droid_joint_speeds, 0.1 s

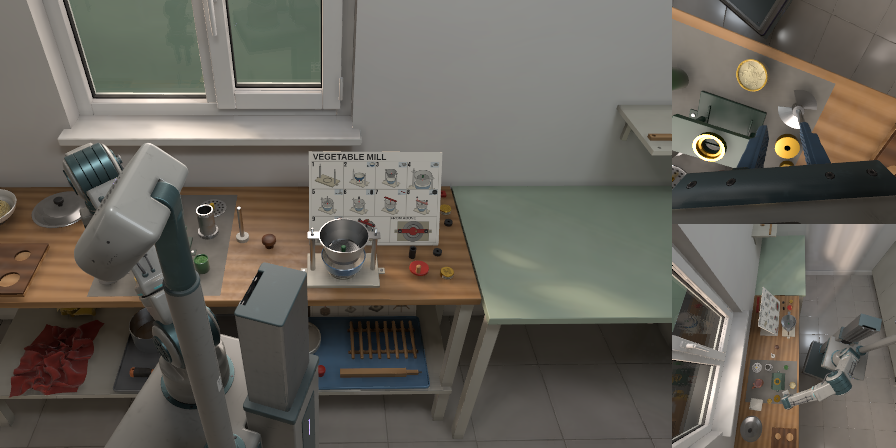R joints 28 39 -12 94 10 49 2, 499 -329 153, -1 1 -100, 72 69 0, 39. Torso joints 498. Base. Camera -438 613 1272, 21 -72 -67, -96 -29 1

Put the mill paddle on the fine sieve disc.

[-0.07, 0.17, 0.03, -0.15, 0.02, -0.02, 0.10, 0.65, 0.000, 0.000, 0.000, 0.00]
